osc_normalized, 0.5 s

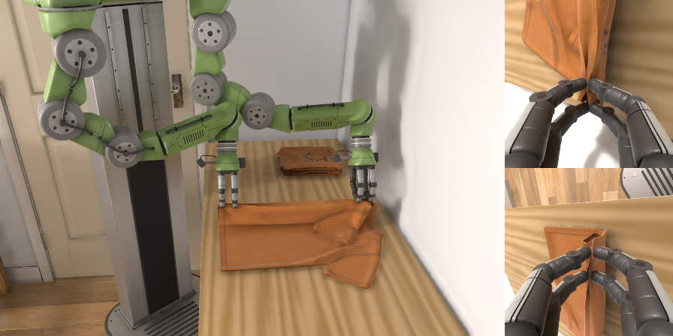R 265 91 881, 37 -28 -89, -71 53 -46, 1, tips 18 -4 146, 18 13 146, -18 8 146, -18 -8 147. L 507 418 883, 37 -27 -89, -72 53 -46, 0, tips 18 6 147, 18 -10 147, -18 -6 147, -18 8 147. Base. Camera 1112 -545 1554, -67 58 -46, 65 76 0

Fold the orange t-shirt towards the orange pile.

[0.007, -0.004, -0.002, 0.000, 0.000, 0.000, 1.00, 0.000, 0.000, 0.000, 0.000, 0.000, 0.000, 0.000, 0.000, 0.000, 0.000, 0.000, 0.000, 0.007, -0.004, -0.002, 0.000, 0.000, 0.000, 1.00, 0.000, 0.000, 0.000, 0.000, 0.000, 0.000, 0.000, 0.000, 0.000, 0.000, 0.000, 0.000, -0.002, 0.002, 0.000]
